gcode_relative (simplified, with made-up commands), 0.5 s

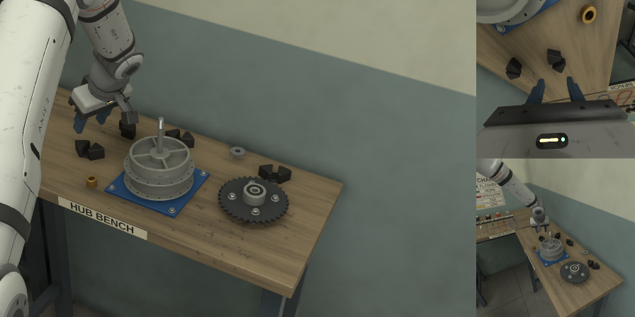R 595 430 903, 7 46 -89, -99 11 -1, 45. Camera -81 -366 1581, 69 43 -59, 59 -80 11

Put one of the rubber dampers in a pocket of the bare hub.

G91 G1 X-1.4 Y-14.0 Z-40.2 A-0.6 B1.2 C-1.3 S44.6
